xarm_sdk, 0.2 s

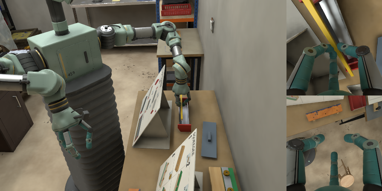R 507 -246 333, 42 -3 -91, -7 -100 0, 49, tips 0 -33 147, 28 17 147, -28 16 146. L 382 431 82, 0 0 -100, 72 69 0, 3, tips 0 15 145, 7 -5 144, -4 -5 145. Base. Camera 1077 -429 909, -63 53 -56, 68 73 -7
right.set_servo_cartesian([506.6, -246.0, 333.0, -180.0, -25.1, -4.1])
right.set_gripper_position(295)
right.move_thumb(0.0, -32.8, 146.6)
right.move_index(28.5, 16.8, 146.8)
right.move_middle(-28.0, 16.1, 146.5)
left.set_servo_cartesian([381.6, 430.7, 81.6, -179.8, 0.2, 133.6])
left.set_gripper_position(20)
left.move_thumb(0.0, 14.8, 145.4)
left.move_index(6.5, -4.7, 143.5)
left.move_middle(-3.7, -4.9, 145.0)
base.move(0.0, 0.0, 0.0)

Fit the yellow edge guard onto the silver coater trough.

right.set_servo_cartesian([506.6, -246.0, 333.1, -180.0, -25.1, -4.1])
right.set_gripper_position(294)
right.move_thumb(0.0, -32.9, 146.6)
right.move_index(28.2, 17.0, 146.9)
right.move_middle(-27.4, 16.7, 146.6)
left.set_servo_cartesian([376.8, 416.1, 80.1, -179.3, 0.7, 133.6])
left.set_gripper_position(114)
left.move_thumb(0.0, -8.2, 132.3)
left.move_index(-17.1, 10.1, 123.3)
left.move_middle(22.2, 13.2, 121.0)
base.move(0.1, -0.1, 0.0)
